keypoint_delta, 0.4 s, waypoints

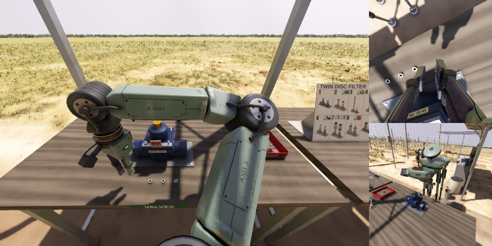R -191 360 245, 1 100 1, -90 0 43, 19. Base. Camera 464, 0 58 81, 100 0 0

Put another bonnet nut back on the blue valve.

R589555509496500492501500501 B500500500
